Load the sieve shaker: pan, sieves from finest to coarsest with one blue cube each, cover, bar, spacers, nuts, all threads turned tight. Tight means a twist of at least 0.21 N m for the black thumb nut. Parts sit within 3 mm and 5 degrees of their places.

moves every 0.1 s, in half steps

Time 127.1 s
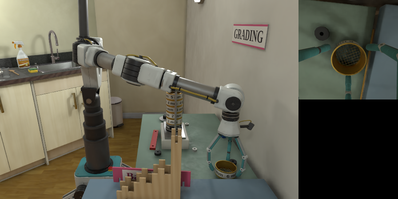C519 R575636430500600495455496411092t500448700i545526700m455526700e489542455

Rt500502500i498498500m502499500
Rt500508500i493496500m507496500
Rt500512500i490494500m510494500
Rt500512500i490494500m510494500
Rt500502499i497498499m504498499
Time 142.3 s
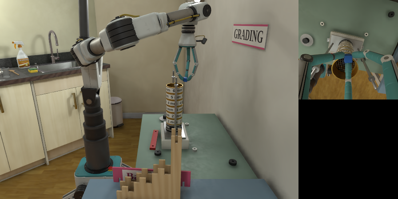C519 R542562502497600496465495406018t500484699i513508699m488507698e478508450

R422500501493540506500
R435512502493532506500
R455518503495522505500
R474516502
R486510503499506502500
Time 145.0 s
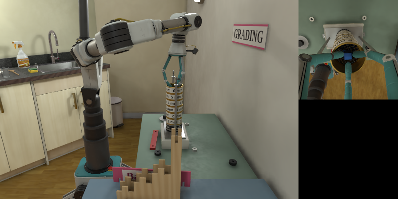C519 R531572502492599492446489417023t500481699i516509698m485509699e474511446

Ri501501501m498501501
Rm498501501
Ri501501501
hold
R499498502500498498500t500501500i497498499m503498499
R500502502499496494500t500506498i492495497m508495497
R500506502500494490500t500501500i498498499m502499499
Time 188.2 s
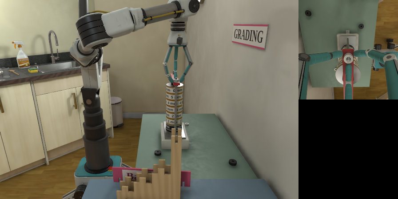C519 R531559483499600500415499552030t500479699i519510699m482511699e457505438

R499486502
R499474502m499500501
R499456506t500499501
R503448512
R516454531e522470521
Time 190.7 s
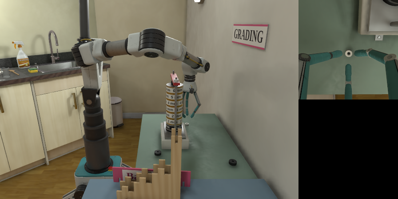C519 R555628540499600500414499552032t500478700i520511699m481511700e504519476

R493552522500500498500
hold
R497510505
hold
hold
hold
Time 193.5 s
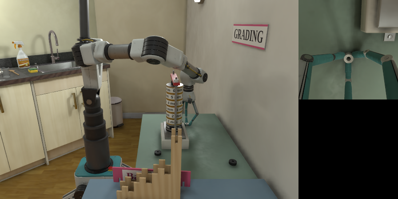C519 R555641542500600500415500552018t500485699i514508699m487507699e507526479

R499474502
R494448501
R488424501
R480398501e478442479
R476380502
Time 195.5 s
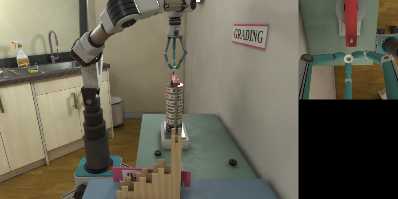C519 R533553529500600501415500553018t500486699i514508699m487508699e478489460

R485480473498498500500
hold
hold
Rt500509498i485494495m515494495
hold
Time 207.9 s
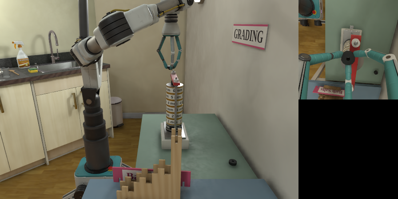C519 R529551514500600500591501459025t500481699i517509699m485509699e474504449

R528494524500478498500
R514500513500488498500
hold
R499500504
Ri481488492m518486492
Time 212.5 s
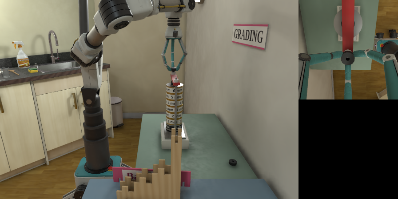C519 R531555521501600500420500560025t500480699i516509698m484508699e473490455

R499498502500640500500e489478507
R498498500500642500500
R498498500500642500500e496496499
R498498500500638500500t500512497i487491495m513489495
R498498500500618500500t500504499i496497499m505496499
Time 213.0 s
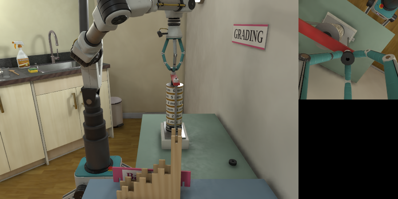C519 R532555521500600500510500600025t500480699i516509698m484508699e471486456

R496498501500588500500t500499500i501500500m500501500
R496498501500532500500t500499500i501500500m499500500
R496500501500478500500t500498500i502501500m499500500
R499498502500424500500t500498500i502501500m498500500e504516491
R499498502500388500500t500494500i505503500m494503499
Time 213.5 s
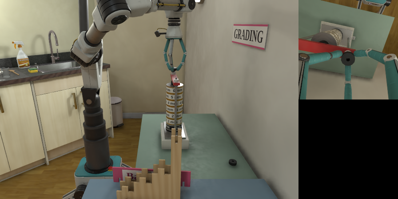C519 R532555521500600500527500596031t500477699i519511699m481510700e471487456

R499498502500366500500t500494500i506504500m492505499
R497498503500360500500t500495500m494504500e507528486
R496498501500358500500i503502500
R497496503500358500500t500499501
R497496503500356498500e508526490
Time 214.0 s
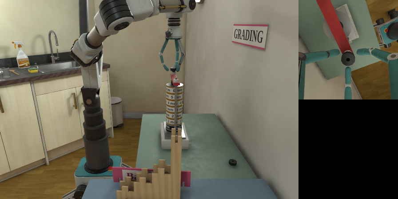C519 R532555521500600500434500575046t500471699i525515699m474515699e473492454

R499498502500356498500
R498498500500356498500
R496498501500358500500e506524492
R499498502500358500500
R499496502500358500500
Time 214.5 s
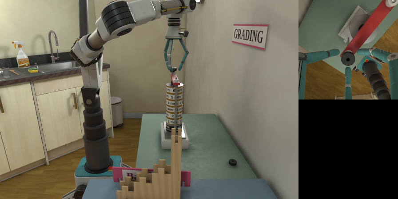C519 R532555521500600501402500480047t500470700i525515699m474515699e475496453

R497496503500356498500e507522494
R497496503500356498500
R497498503500356498500
R499498502498358500500e507518496
R499498502498358500500
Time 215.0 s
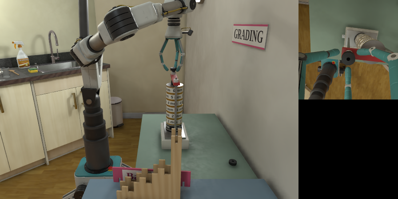C519 R532555521500600501468501405047t500470700i525515699m474515699e478500453

R499496502500358500500
R497496503500356500500e505520495
R498498500500358500500
R498498500500358500500
R497498503500358500500e503516495
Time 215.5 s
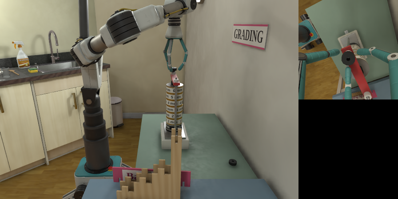C519 R532555521499600500565500424047t500470700i525515699m474515699e479504453

R497498503500356500500
R497496503500356498500
R497498503500356498500e503518495
R499498502500362500500t500504499i498499500m502499500
R496498501498380500500t500509499i494496500m507496500
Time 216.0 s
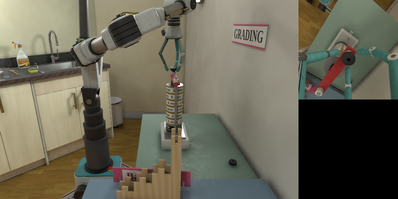C519 R531555521500600500598500518046t500471700i525515699m474515699e481507452

R499496502500406500500t500512500i490495500m510494500
R499498502500442500500t500511500i491495500m510494500
Rt500501500i499499500m502499500
Rt500505498i492495497m509496497
Rt500511495i485490493m517492493
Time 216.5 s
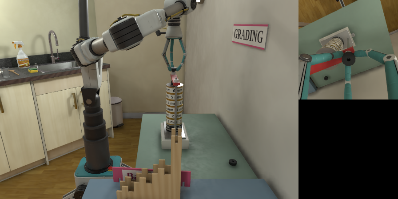C519 R531555521500600500582500558028t500481699i518511699m482509700e482508453

Rt500515494i481488492m520490492
Rt500514495
R497496503500512500500
R497496503500534500500e493492498
R497496503500568500500
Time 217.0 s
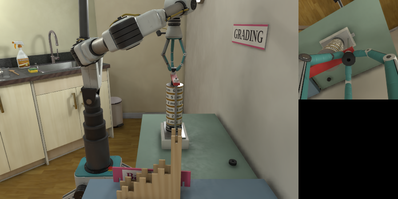C519 R531555521500600500587500548025t500482698i518509698m484510699e481508453

R497496503500602500500
R497496503500626500500
R499496502500636500500i480491493m518488493e489486497
R499496502500642500500
R499496502500642500500
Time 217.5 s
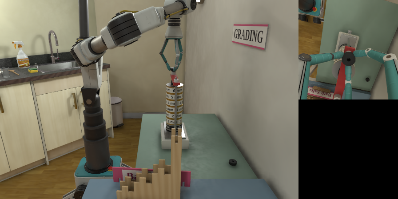C519 R531555521500600500592500460025t500482698i518509698m484510699e480505452

R498496500500644500500e489488497
R498496500500644500500
R496496501500644500500i480493494m517488493
R496496501500642500500e489484498
R496496501500642500500
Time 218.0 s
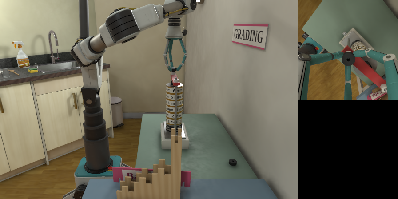C519 R532555521500600500511500401025t500482698i517509699m483509699e478502453

R496496501500644500500
R496496501500644500500e489486498
R496496501500644500500
R494496501500642500500
R494496501500642500500e487484499
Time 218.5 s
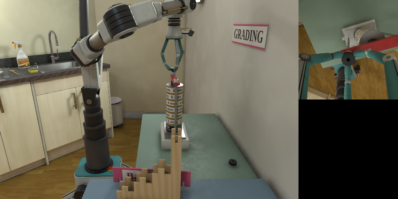C519 R532555521500600500420501440025t500482698i517509699m483508699e476498453

R494496501500642500500
R494496501500644500500
R495496503500644500500e490482502
R495496503500644500500m519490493
R495496503500642500500e488478503
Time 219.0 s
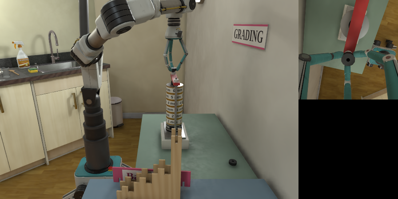C519 R532555521500600500408500540025t500482698i516509699m482508699e474494453

R497496503500642500500i483491494
R497496503500642500500e486478503
R497496503500644500500
R497496503500644500500
R497496503500644500500e487478505
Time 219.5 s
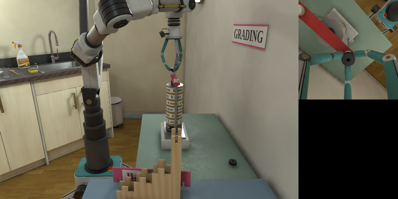C519 R532555521500600500488500599025t500482698i517509699m482509699e472489455

R497496503500630500500
R497496503500608500500
Rt500507498i491496497m510494497
R499496502500508500500t500499500i500499500m501500500
R497496503500450498500i501500500m499500500
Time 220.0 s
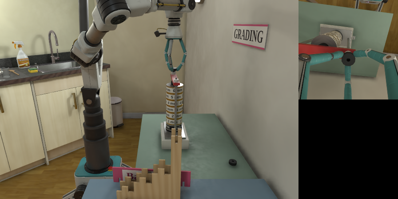C519 R531555521500600500539500592028t500481698i518510699m481509699e471486456

R497498503500404498500t500498500i501501500m499501500e506520490
R499498502500376500500t500498500i502501500m499501500
R499498502500362500500t500498500i503502500m499502500
R499498502500358500500t500493500i507504500m494505499e510528489
R498498500500356500500t500493501m494505500
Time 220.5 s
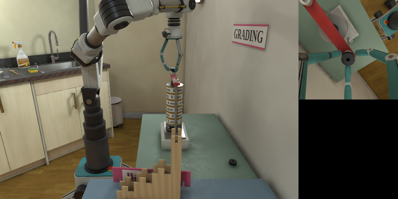C519 R532555521500600500451500587040t500474699i523513699m477513699e473491454

R496496501500356500500m496503500
R497498503500358498500t500498500e508524492
R499498502500358498500t500499500
R497498503500358498500t500499500
R497498503500356500500e507522494
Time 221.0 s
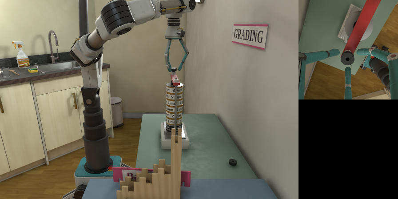C519 R531555521500600501400500501046t500471699i525514699m474514699e475495453

R499498502500356500500
R499498502498356500500
R499496502500358498500
R499498502500358498500e504520493
R498498500500358500500
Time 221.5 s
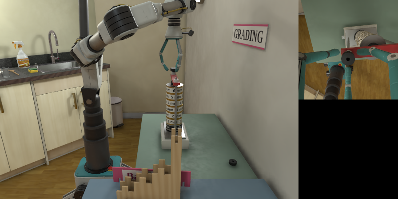C519 R532555521500600500449500414046t500470699i525514699m474514699e477499453

R497498503500356500500
R497498503500356500500e507520496
R499498502500358500500
R498496500500358500500
R497496503500358500500e505518497
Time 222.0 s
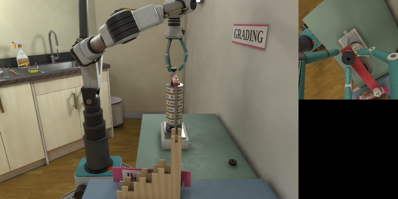C519 R531555521499600500548500412046t500470699i525514699m474514699e479503452

R497498503500356500500
R497498503500356498500
R497498503500356498500e503516497
R499498502500358500500
R499496502500358500500
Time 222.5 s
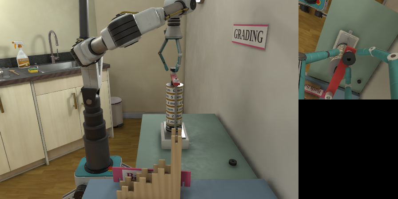C519 R531555521500600500600500498046t500470699i525514699m474514699e480506452

R499498502500370500500t500505500i496498500m505498500e503514497
R499498502500392500500t500511500i491495500m510495500
R497498503498424500500t500512500i490495500m510494500
R497498503498458500500t500510500i491495500m509495500
Rt500503499i496497499m505497498
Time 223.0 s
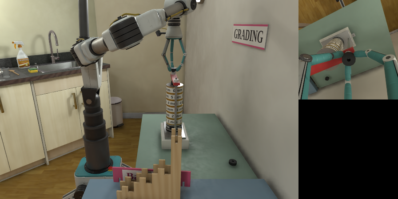C519 R531555521499600500582501557027t500481700i517511700m482509700e481508453

Rt500508496i490492495m514494494
Rt500515494i482488492m521490491
hold
R497496503500504500500
R497496503500524500500
R497496503500550500500m520491493
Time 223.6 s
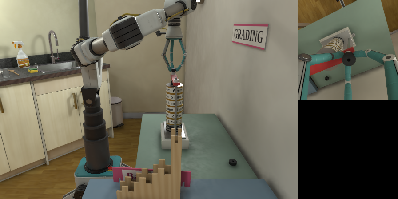C519 R531555521499600500584501555025t500482698i517510699m483509699e482508453

R499496502500586498500e490494494
R499496502500614498500
R497496503500632500500t500508498i486496496m511491496
R499496502500640500500i484497496m510490496e488488495
R499496502500642500500
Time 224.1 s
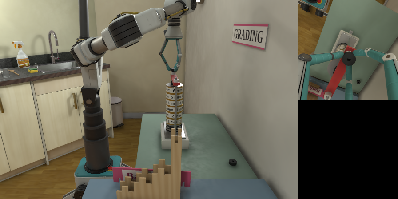C519 R531555521499600500598501480026t500481699i518508699m485511699e480506453

R499496502500644500500t500509497i485497495
R499498502500644500500t500511496i483496494m513490495e488490495
R498498500500644500500t500513496i480495493m515489494
R496496501500644500500t500514495i479494493m517488493e486486495
R496496501500642500500
